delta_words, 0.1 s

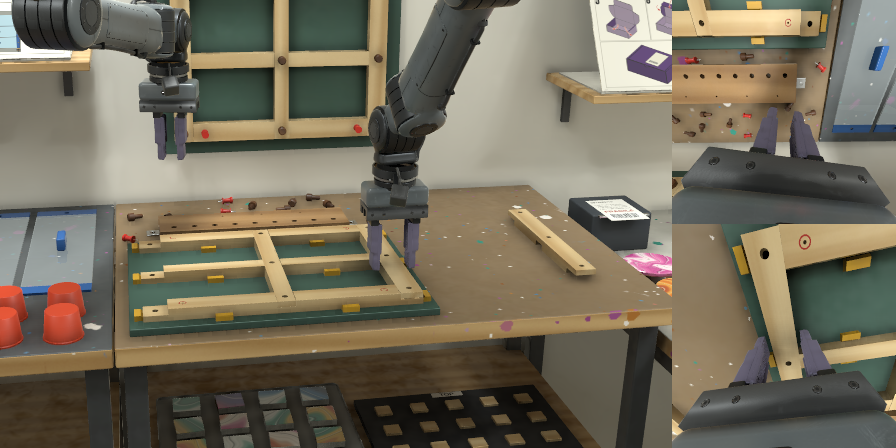R 96 571 1460, 0 100 0, -98 0 -20, 45. L -275 465 1682, 0 100 0, -100 0 0, 22. Base. Camera 608, 1 33 94, 100 -2 0

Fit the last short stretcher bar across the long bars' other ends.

R right 27 up 25 away 13 tipaway 0 L right 0
